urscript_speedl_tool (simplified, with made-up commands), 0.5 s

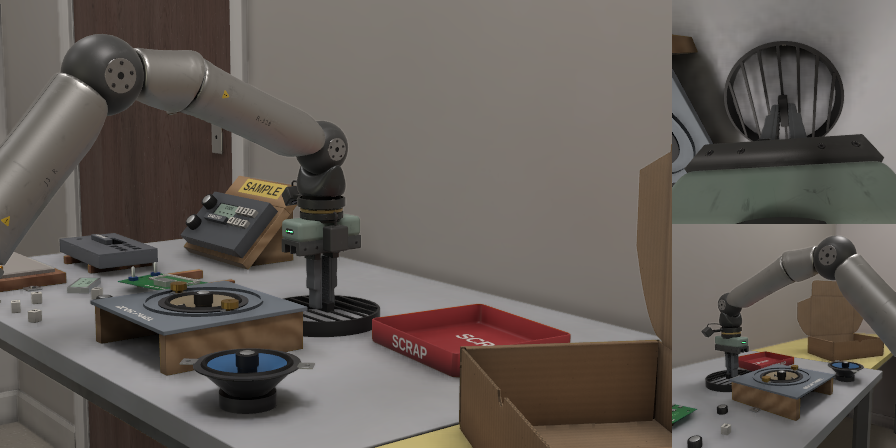R -21 373 1610, 0 100 0, 80 0 60, 12. Camera 408, 0 16 99, 100 0 0

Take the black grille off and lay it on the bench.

speedl(in_tool([0.000, 0.001, 0.005, 0.00, 0.00, 0.00]), a=5)
rq_move(179)
